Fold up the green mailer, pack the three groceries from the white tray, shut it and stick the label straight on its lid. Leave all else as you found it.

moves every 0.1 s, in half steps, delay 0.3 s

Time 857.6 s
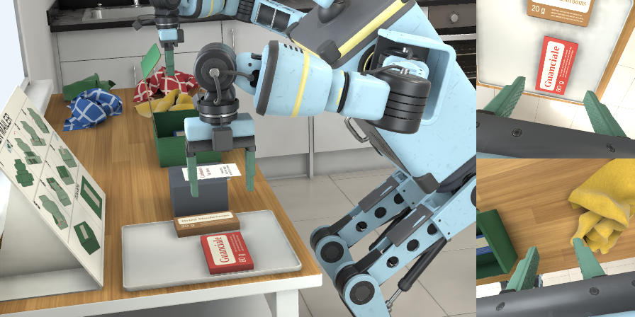C520 R443610748500600499484500599050e501569798 L486617527500600500599500517085e561580534

hold
L499538502
L499576502
L500594500
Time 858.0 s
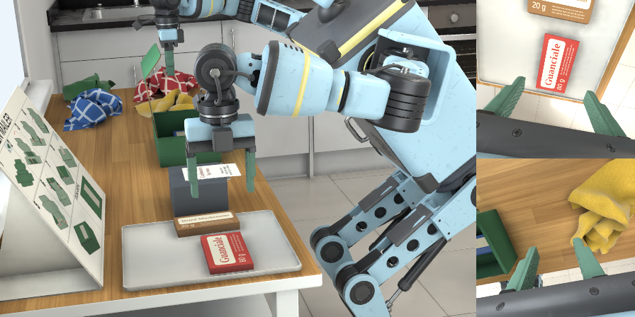C520 R443610748500600499484501599050e501569798 L486617527500600500599500517085e561579534

L500588500
L500576500
L500564500
L500550500
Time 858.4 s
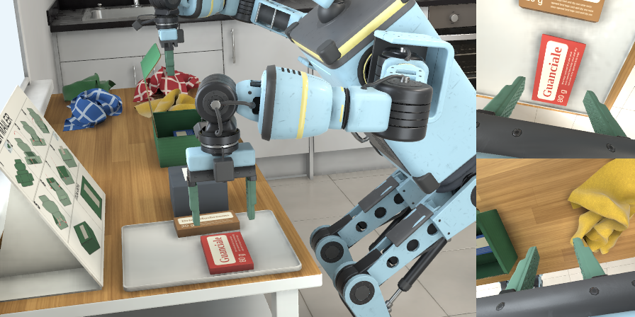C520 R443610748500600499484501599050e501569798 L486634527500600500599500517085e563585533

L500538500
L500520500
hold
hold
